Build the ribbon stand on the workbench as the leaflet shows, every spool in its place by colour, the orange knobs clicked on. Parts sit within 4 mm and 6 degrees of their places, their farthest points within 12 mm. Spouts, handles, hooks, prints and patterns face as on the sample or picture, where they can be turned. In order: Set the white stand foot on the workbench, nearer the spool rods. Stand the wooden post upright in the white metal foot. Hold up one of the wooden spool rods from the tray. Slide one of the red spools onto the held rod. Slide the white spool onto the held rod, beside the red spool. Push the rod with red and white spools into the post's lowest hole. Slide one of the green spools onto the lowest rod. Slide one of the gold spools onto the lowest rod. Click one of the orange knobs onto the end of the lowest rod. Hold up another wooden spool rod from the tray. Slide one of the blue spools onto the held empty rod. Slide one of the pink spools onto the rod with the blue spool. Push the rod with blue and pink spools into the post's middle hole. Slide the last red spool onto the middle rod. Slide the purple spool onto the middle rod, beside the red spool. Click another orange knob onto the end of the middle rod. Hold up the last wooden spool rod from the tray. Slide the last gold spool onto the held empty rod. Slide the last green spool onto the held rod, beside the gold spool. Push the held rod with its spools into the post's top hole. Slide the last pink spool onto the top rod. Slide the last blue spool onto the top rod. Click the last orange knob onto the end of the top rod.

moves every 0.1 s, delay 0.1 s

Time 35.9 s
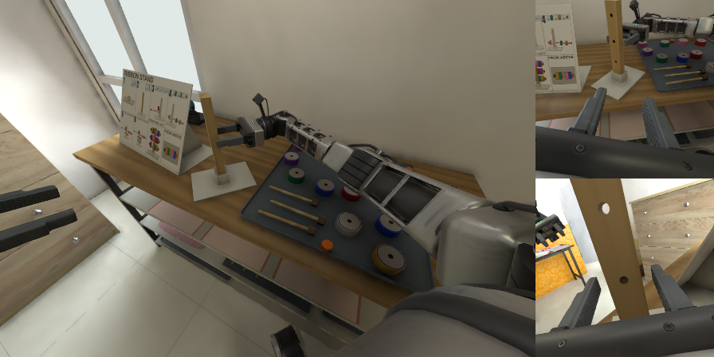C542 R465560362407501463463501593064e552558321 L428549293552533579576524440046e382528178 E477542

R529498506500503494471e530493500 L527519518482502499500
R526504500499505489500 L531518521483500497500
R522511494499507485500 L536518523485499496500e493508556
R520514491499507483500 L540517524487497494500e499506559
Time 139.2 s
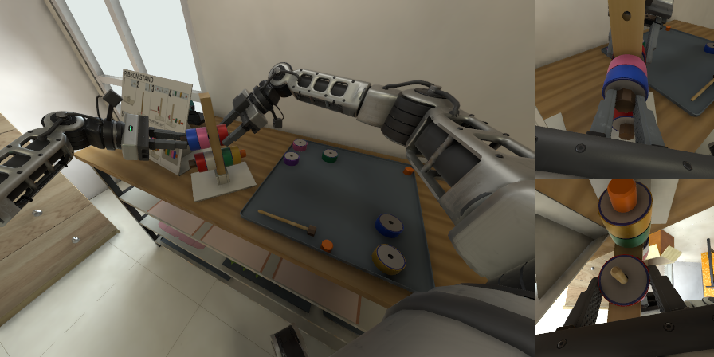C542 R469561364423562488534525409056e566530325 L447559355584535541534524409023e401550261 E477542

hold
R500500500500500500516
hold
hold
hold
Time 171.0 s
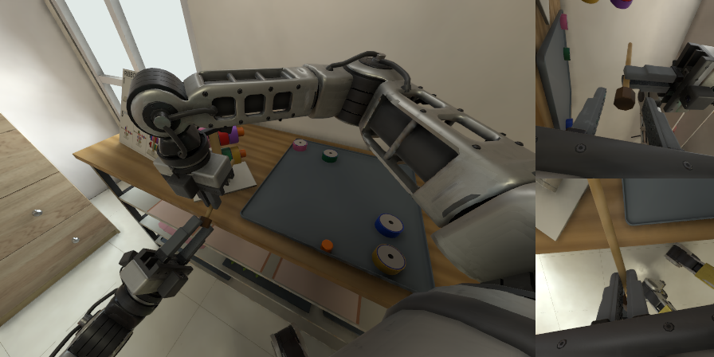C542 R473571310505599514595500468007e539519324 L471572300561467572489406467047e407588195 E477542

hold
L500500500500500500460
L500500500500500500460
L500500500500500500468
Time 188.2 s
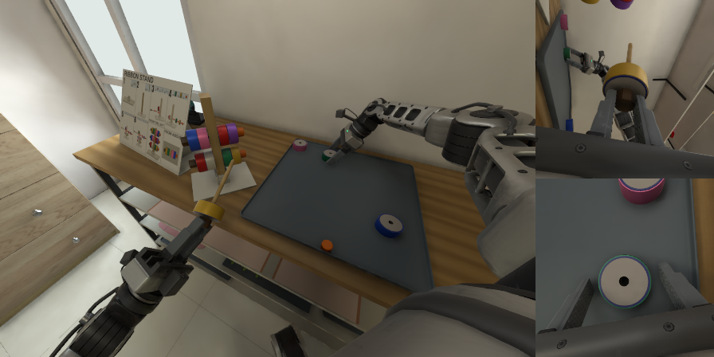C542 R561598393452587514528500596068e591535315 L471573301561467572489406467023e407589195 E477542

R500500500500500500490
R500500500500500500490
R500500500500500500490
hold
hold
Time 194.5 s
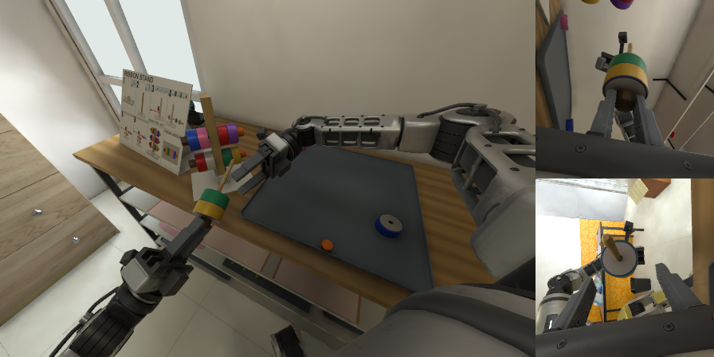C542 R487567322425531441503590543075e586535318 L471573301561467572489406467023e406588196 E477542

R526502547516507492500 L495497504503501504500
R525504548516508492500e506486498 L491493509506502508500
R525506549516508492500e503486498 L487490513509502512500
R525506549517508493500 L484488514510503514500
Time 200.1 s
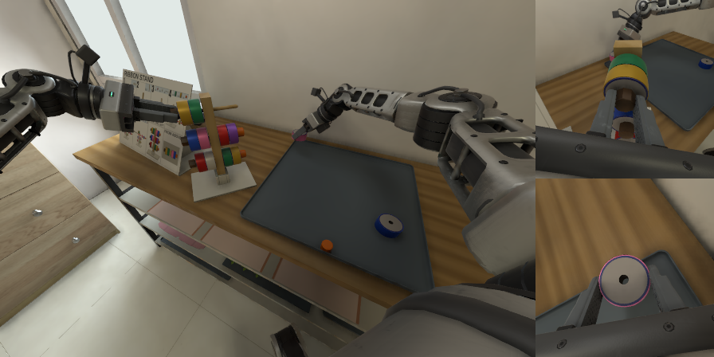C542 R531583410448577536568512572055e579530321 L446541356584534542535524409023e400540263 E477542

R484477486486510508500
R484478486486510509500
R484479485486510509500
R484480485486510509500
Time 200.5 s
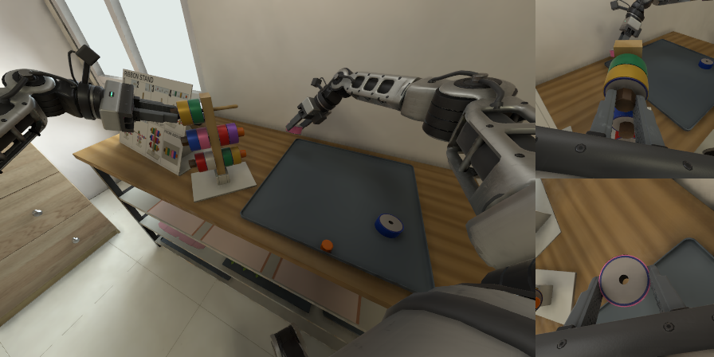C542 R525573404443577528575535557055e580525321 L446541356584534542535524409023e400540263 E477542

R484480486486510509500
R484481486485510508500
R484481486485509508500
R483482486486509509500
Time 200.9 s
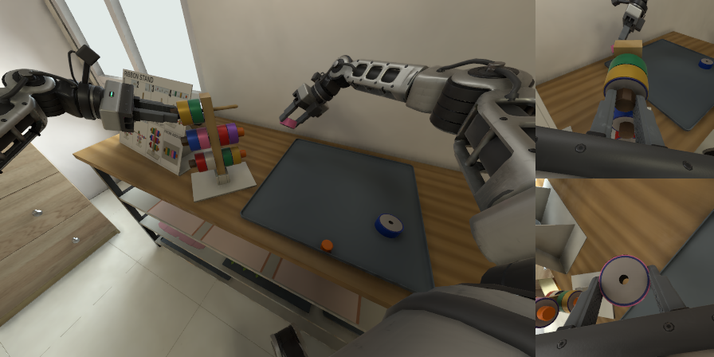C542 R517564397436575520576556533055e581521320 L446541356584534542535524409023e400540263 E477542

R484483486486510509500
R484484487486510509500
R484484487486510509500e503492497
R484485486486510509500 Le498497498
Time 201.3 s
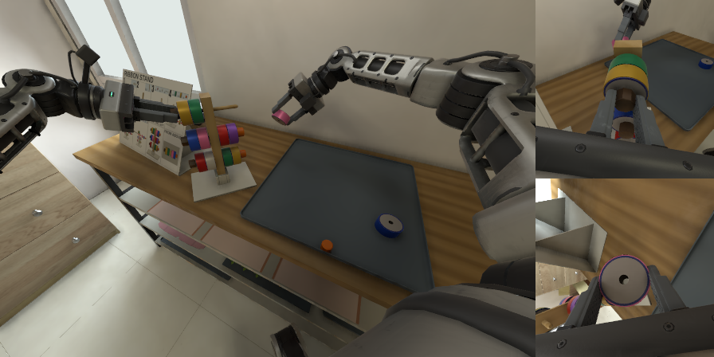C542 R511558392430570515571569512055e582519319 L446541356584534542535524409023e400540263 E477542

R484485486486510508500
R484486487486510508500
R484487487486510509500
R484488487486510509500
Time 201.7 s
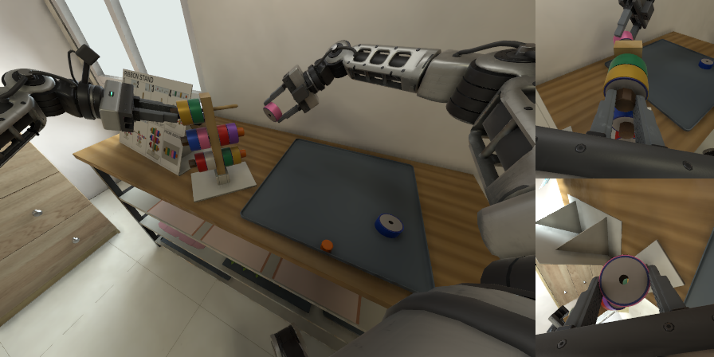C542 R504552386424564513562577486055e584516318 L446541356584534542535524409023e400539263 E477542

R484488487486510509500
R484489487486510509500
R485490487486510508500
R485490487486510508500
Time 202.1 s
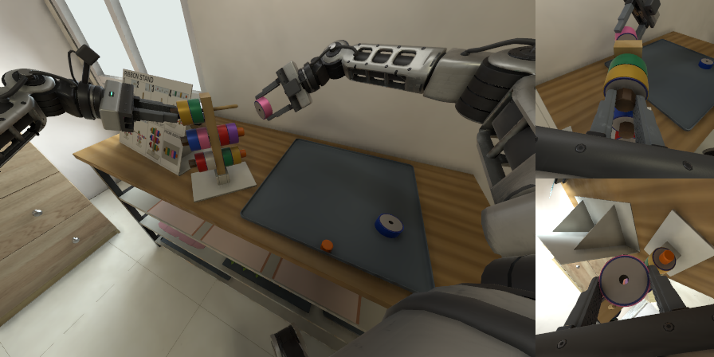C542 R497547380418556512547579461055e586515317 L446541356584534542535524409023e400539263 E477542

R484491487487509509500
R484493487487509508500
R484494488488508507500
R485495490491506505500
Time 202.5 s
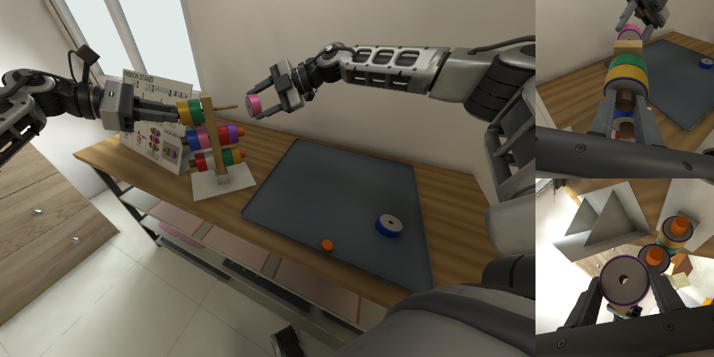C542 R490543375413548514531574440055e588515315 L446541356584534542535524409023e400539263 E477542

R487497493495504503500
R492499496498502502500
hold
R500500500
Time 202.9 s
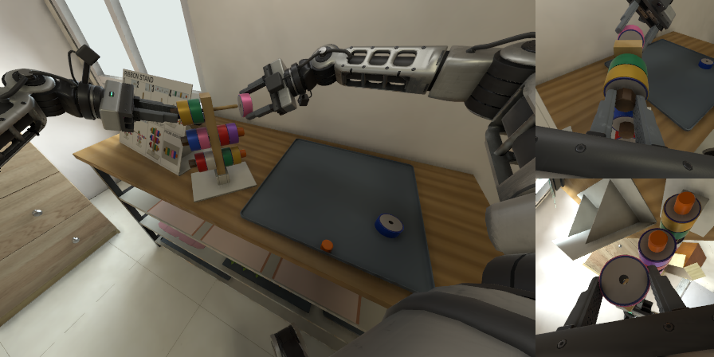C542 R486542372412545515525571434055e588514315 L446541356584534542535524409023e400539263 E477542

hold
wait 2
R497500499
R493499497
R488499495
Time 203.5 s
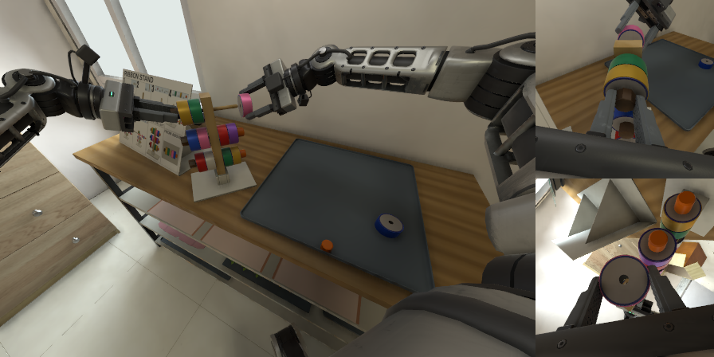C542 R485542372412545515525571434055e587514316 L446541356584534542535524409023e400539263 E477542

R483499493
R476500491
R471500489
R472500489
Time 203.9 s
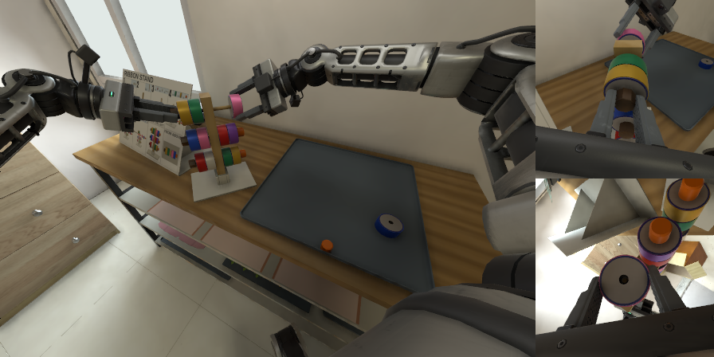C542 R478542369412545515525571434055e583512317 L446541356584534542535524409023e400539263 E477542

R477500491
R487500495
hold
hold
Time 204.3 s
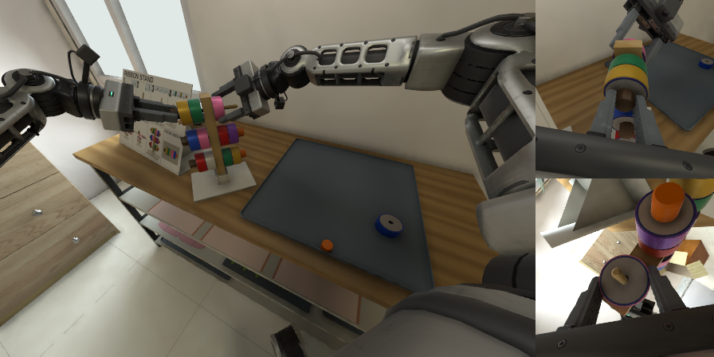C542 R468542366412545515525571434055e577509319 L446541356584534542535524409023e400539263 E477542

R500500500500500500517
hold
hold
hold
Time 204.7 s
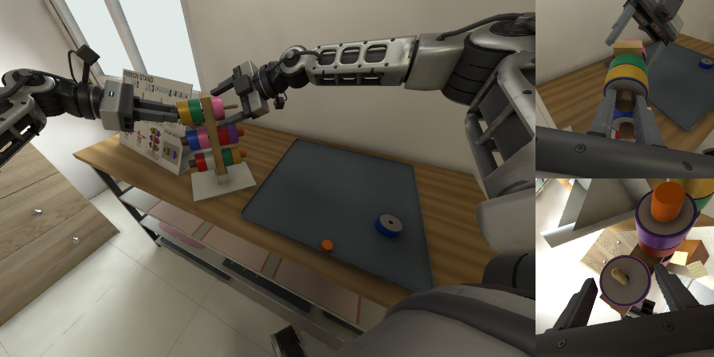C542 R468542366412545515525571434072e577509319 L446541356584534542535524409023e400539263 E477542

R502499499
R510493496
R519487492
R527486491503498499500
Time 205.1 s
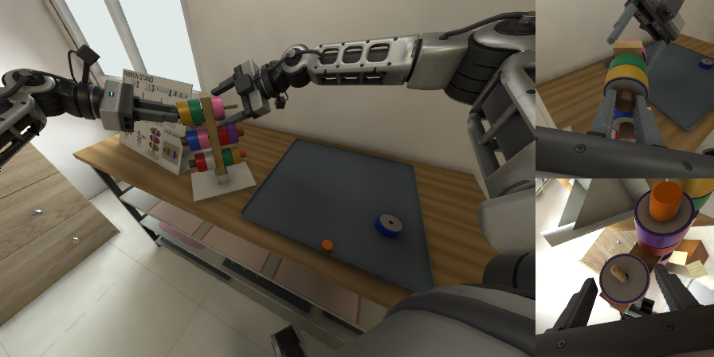C542 R471540364412545515525571434072e582508317 L446541356584534542535524409023e400539263 E477542

R532490491506496498512
R533499493510494498500
R531508495513492497500
R530514496515490496500
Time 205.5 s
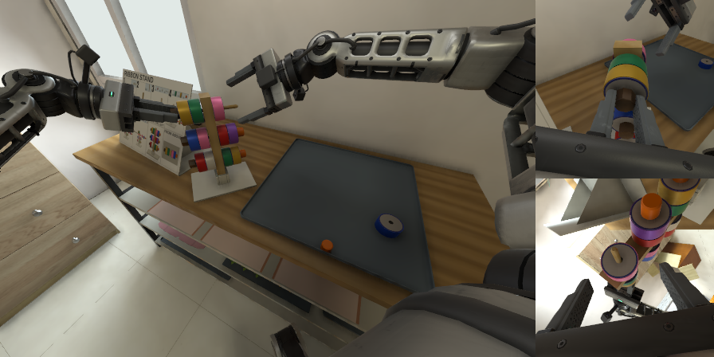C542 R484537361412546515531577444084e593511311 L446541356584534542535524409023e400539263 E477542

R530516496516490496500e521514488
R531517495516491496500e521513486
R531517494515491496500
R531517494515491496500
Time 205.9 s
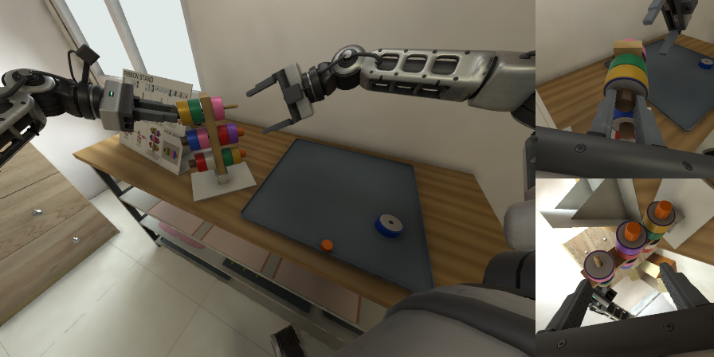C542 R496543359413547513540584465084e600515307 L446541356584534542535524409023e400539263 E477542

R531517493516491495500
R531518491516491495500
R531517490516491494500
R531518490515491494500
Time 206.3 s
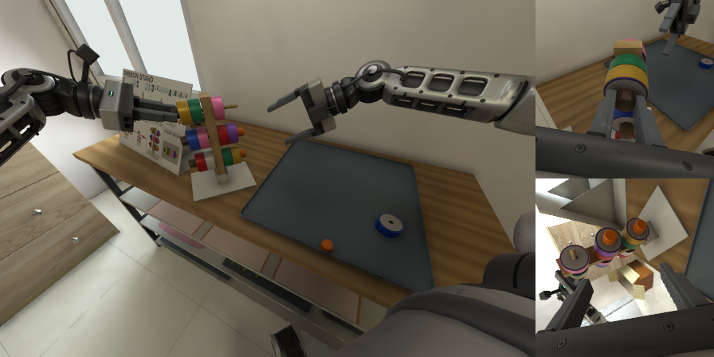C542 R511551356415550513550586495084e611523297 L446541356584534542535524409023e400539263 E477542

R531518489515491494500
R531518488515491494500
R531518487515491493500
R530518486514490493500
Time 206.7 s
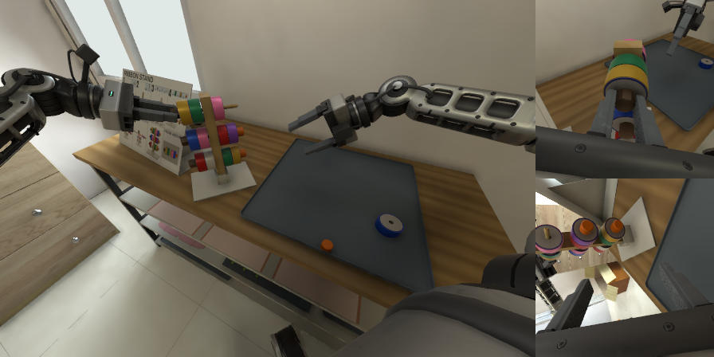C542 R523558351417554514556581518084e616527289 L446541356584534542535524409023e400539263 E477542

R530517485514490492500
R530517485514490492500
R530517484514490492500
R530517484513490491500
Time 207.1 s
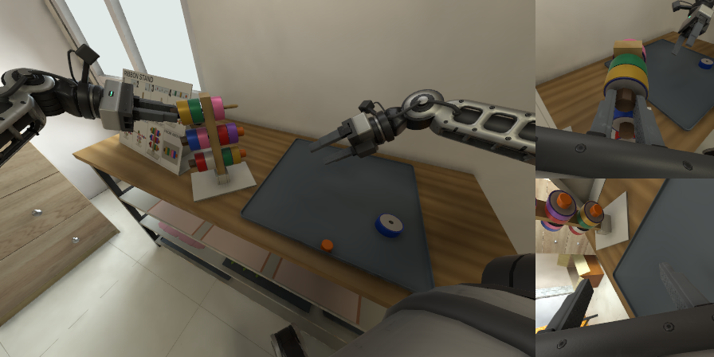C542 R536566345422560515560568542084e622532278 L446541356584534542535524409023e400539263 E477542

R530517483513490491500e506514473
R529516482512489491500
R528515481512489491500
R528515481511489490500
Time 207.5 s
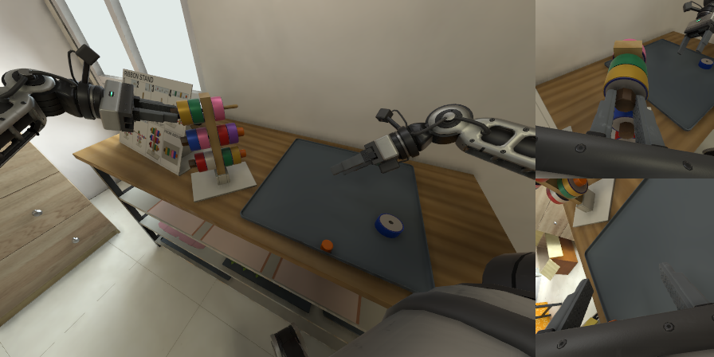C542 R550574337428568516559547566084e625538263 L446541356584534542535524409023e400539263 E477542

R528515481511488490500
R528515480510488489500
R528514480510488489500e500508472
R527514479509488489500e498508475
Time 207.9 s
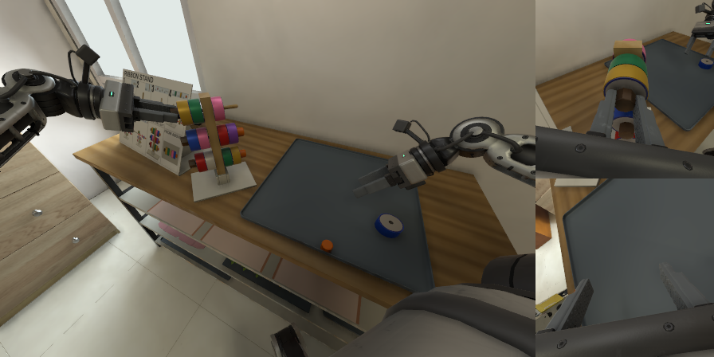C542 R562580328437576516552526581084e625541251 L446541356584534542535524409023e400539263 E477542

R527513479508487490500e498505475
R526513478507487489500e497504477
R525512479507487489500
R521510482506489491500
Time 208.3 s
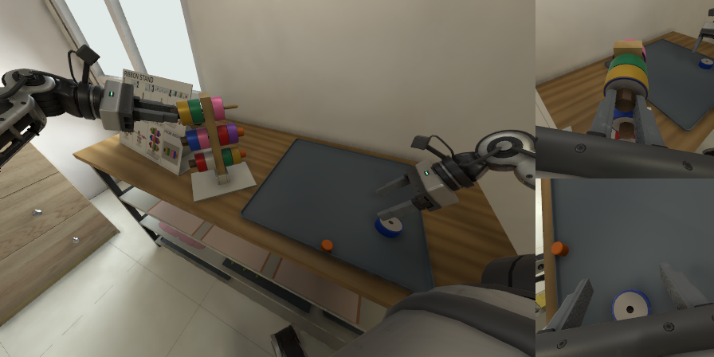C542 R574586319446583515538508592084e624544241 L446541356584534542535524409023e400539263 E477542

R517508486504491493500
R510505492502495496500
hold
hold
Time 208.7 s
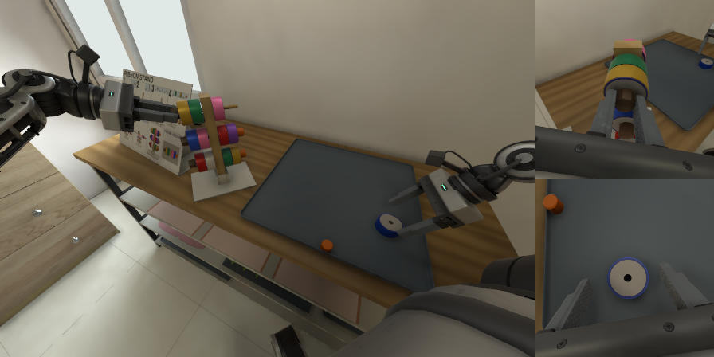C542 R580588314452587514528500596084e623543236 L446541356584534542535524409023e400539263 E477542

R499500500500500500500
R500501500
R500505501
R499511501
R498515501
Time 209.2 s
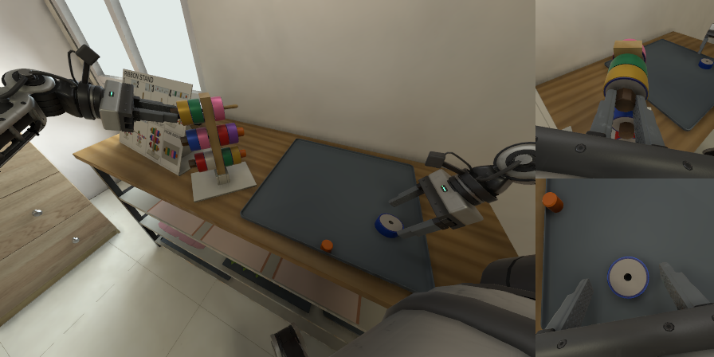C542 R580589314452587514528500596084e624543236 L446541356584534542535524409023e400539263 E477542

R498518501e500502502
R499516501e500503501
R499513501e500502501
R499507501e500501502
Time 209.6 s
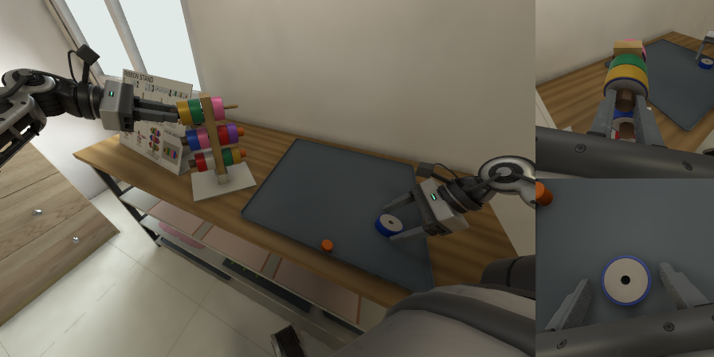C542 R579596314452587514528500596084e624544237 L446541356584534542535524409023e400539263 E477542

Re500501501
R500500500
R500500500500500500460
R500500500500500500460
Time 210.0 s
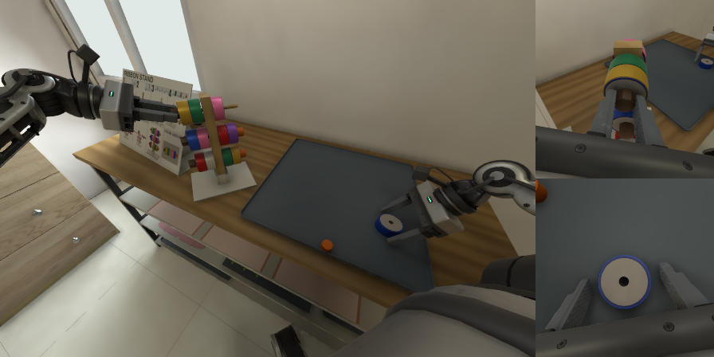C542 R579598315452587514528500596084e624544237 L446541356584534542535524409023e400539263 E477542

R500500500500500500460
R500500500500500500490
R500500500500500500490
R500500500500500500490
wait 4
R500490500
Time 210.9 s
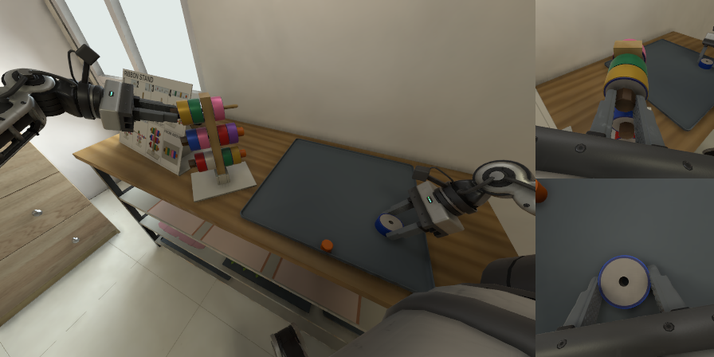C542 R579598315452587514528500596055e624544238 L446541356584534542535524409023e400539263 E477542

R499479500
R495471503497502500500
R489468506494505501500e503496518
R482468511490508503500
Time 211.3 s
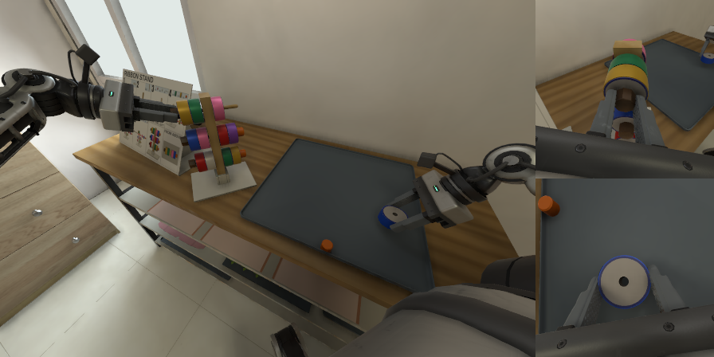C542 R577587316452587512531504595055e625542241 L446541356584534542535524409023e400539263 E477542

R477470514487511504500
R474472516486512505500
R473473516486512505500
R473474516486512504500
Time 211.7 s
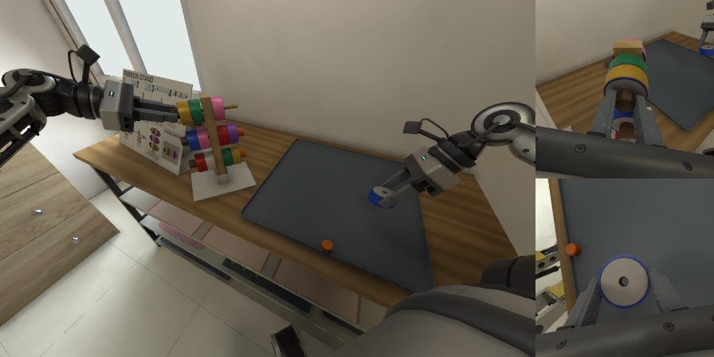C542 R567576321448586504544522587055e626539252 L446541356584534542535524409023e400539263 E477542

R472476516486512504500
R472477517485512505500
R473478517485513505500
R473479517486513504500
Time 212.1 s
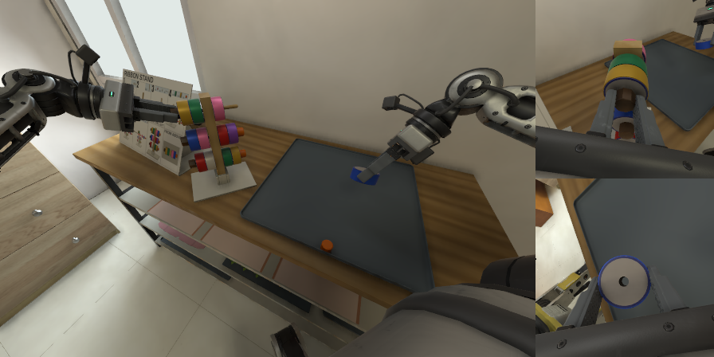C542 R554564329442581494557546568055e624532272 L446541356584534542535524409023e400539263 E477542

R473480516486512504500
R473481517486512505500
R473482517486512505500
R473482517486512505500
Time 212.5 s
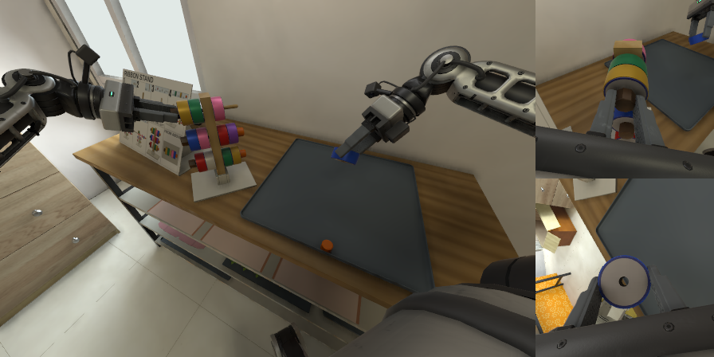C542 R544557336437576489564560549055e620529282 L446541356584534542535524409023e400539263 E477542

R472483517486512504500
R472485517486512504500
R473486517485513504500
R473488517485513505500e485491519
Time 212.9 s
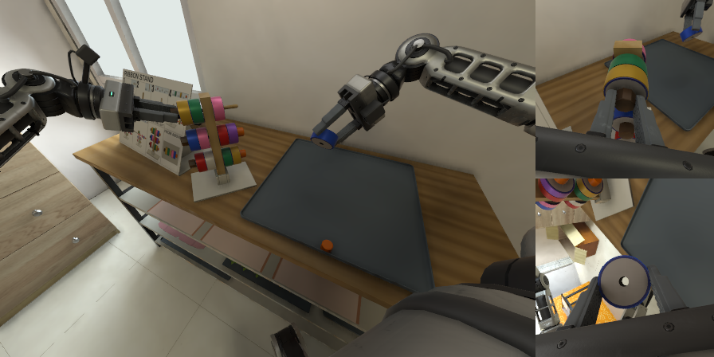C542 R532550343430570485566572523055e614526293 L446541356584534542535524409023e400539263 E477542

R473489517486512505500e485490518
R473489518486512504500
R473489518486512504500
R473491518486512505500
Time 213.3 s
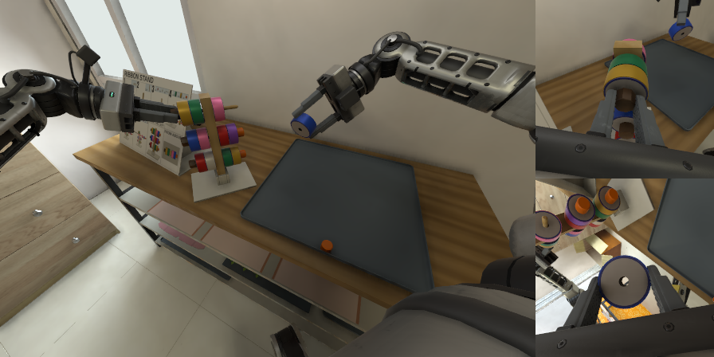C542 R520546351423562484563577494055e607522302 L446541356584534542535524409023e400539263 E477542

R473492518486513505500
R473494518486513504500
R473494518486512504500
R473496519486512505500
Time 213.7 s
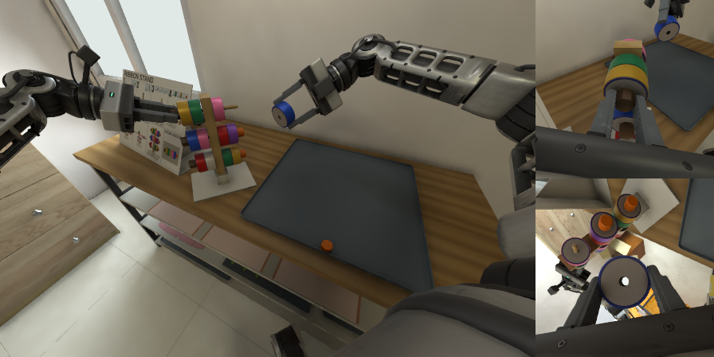C542 R509542358416553487554577466055e600521308 L446541356584534542535524409023e400540263 E477542

R473497519486512505500
R473499519486512504500
R473500518486512504500
R473501517486512504500
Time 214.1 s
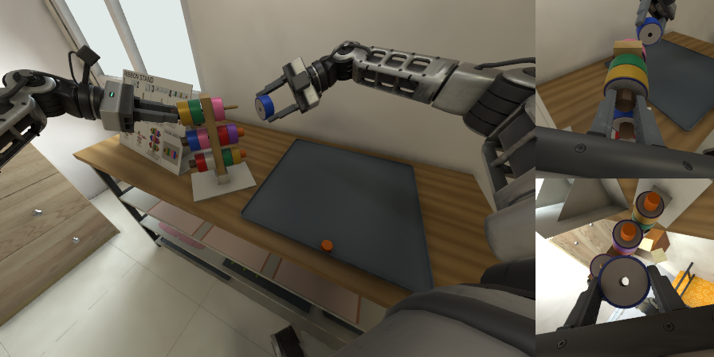C542 R497542367411545491541570442055e592521314 L446541356584534542535524409023e400540263 E477542

R475501515487511504500e482498510
R478501509491508503500
R483500504496504501500
R490501501498502500500
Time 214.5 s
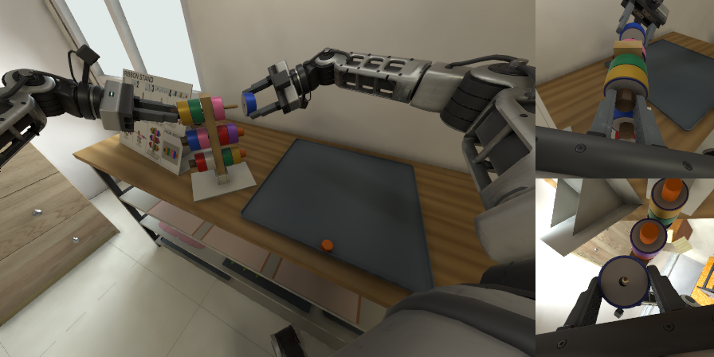C542 R487542372408540497529561426055e584520318 L446541356584534542535524409023e400539263 E477542

R497501500
hold
hold
hold
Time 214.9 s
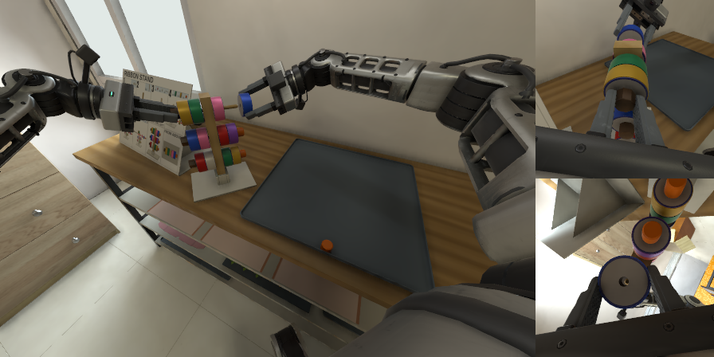C542 R485542372408540497528560425055e583520319 L446541356584534542535524409023e400539263 E477542

hold
hold
R501499500
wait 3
R497500499
R494500497500500501500
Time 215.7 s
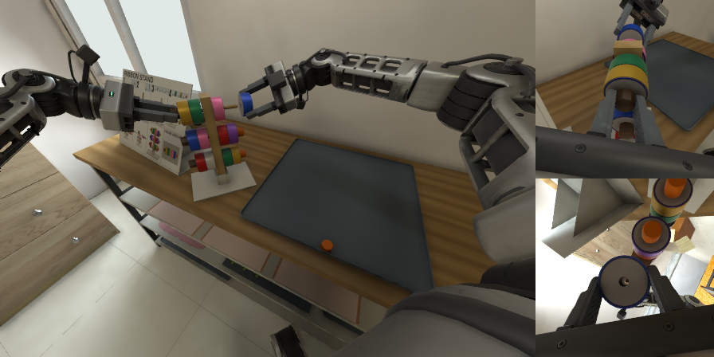C542 R485542372408540497528560425055e583520319 L446541356584534542535524409023e400539263 E477542

R491501495
R488501495
R484500494
R482500493
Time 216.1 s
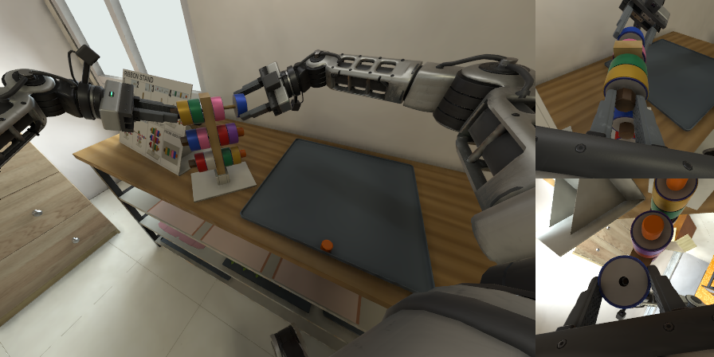C542 R480542370408539497528560425055e581520320 L446541356584534542535524409023e400539263 E477542

R484500494
R487500495
R492500497
hold
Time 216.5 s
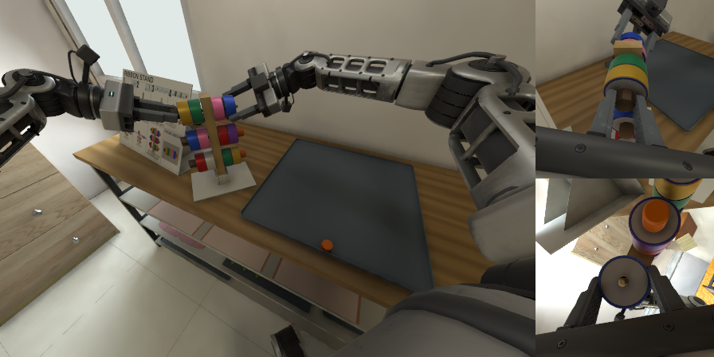C542 R474542367408539497528560425055e579519321 L446541356584534542535524409023e400539263 E477542

hold
R500500500500499500516
hold
R500500500500500500500
hold
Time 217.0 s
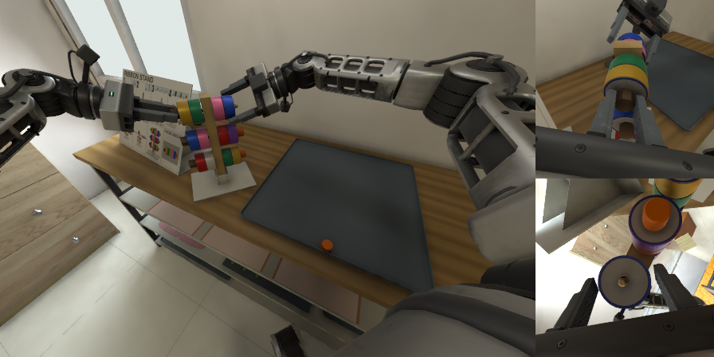C542 R474542367408539497528561426071e578519321 L446541356584534542535524409023e400539263 E477542

R502499500
R511493498
R521486495
R526484492503498501500
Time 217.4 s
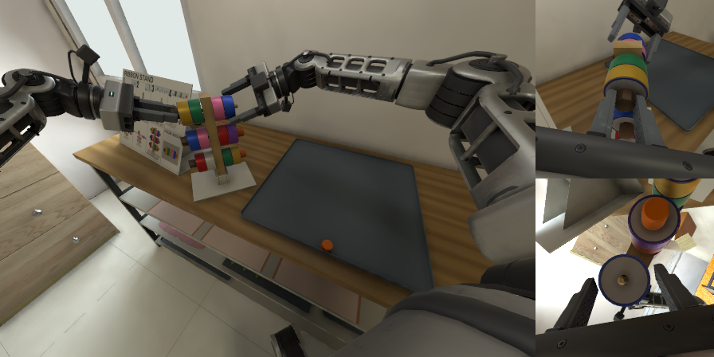C542 R477540367408539497528560426071e582518319 L446541356584534542535524409023e400539263 E477542

R525489490506495503466
R520497488509491504500
R515505486511488505500
R511509485513487506500
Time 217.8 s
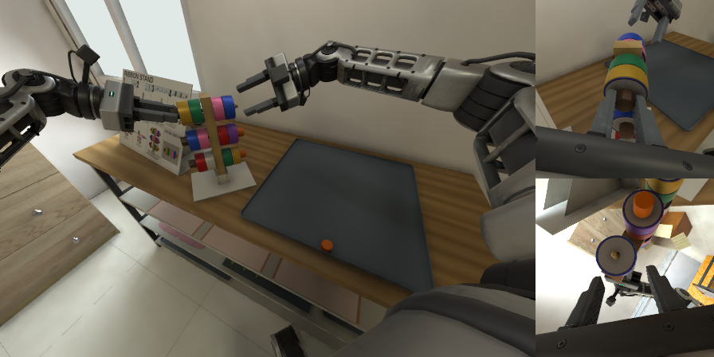C542 R487537362407536492532569435037e590521316 L446541356584534542535524409023e400539263 E477542

R510510485513487506500
R510511485513487506500
R511511485513487506500
R511511484514487506500
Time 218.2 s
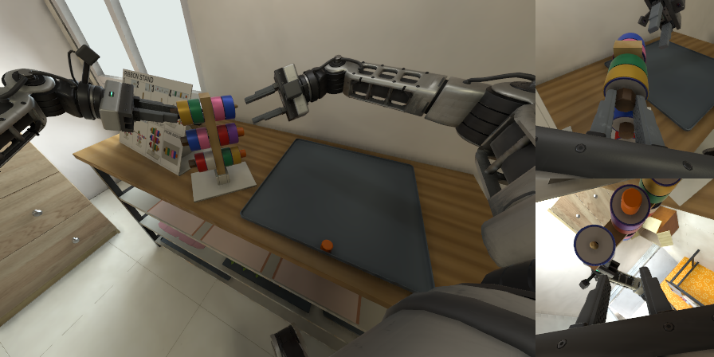C542 R491540357406531482535581454037e592526314 L446541356584534542535524409023e400539263 E477542

R511510484514487506500
R511511485513487506500
R511511485513487506500
R511512485513487506500
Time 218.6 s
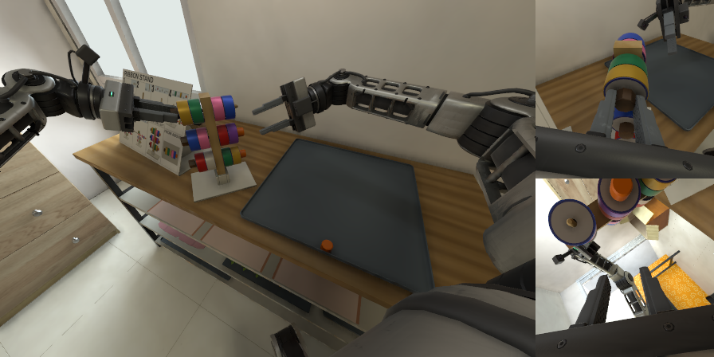C542 R496546349409527469534592481037e595531313 L446541356584534542535524409023e400539263 E477542

R511511484513487506500
R511511485514488506500e503503498
R511511485514487506500e503503497
R512511485513487506500e502504498
